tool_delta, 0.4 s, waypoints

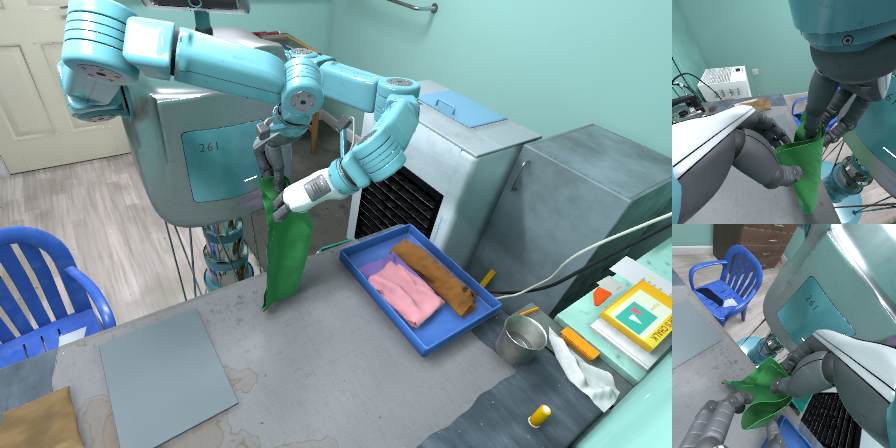R -81 441 641, 16 97 -18, -64 24 73, 0, tips 14 37 126, 21 51 126, 2 52 127. L -43 460 606, -25 78 58, 80 -17 58, 34, tips 15 -22 124, 21 -72 125, 4 -72 125. Base. Camera 814, 6 64 77, 100 -9 0

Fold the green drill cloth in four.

R500500500500500500501t504529487i499483492m502488494 L500500499501500500486t500494500i500508500m500508500 B500500500
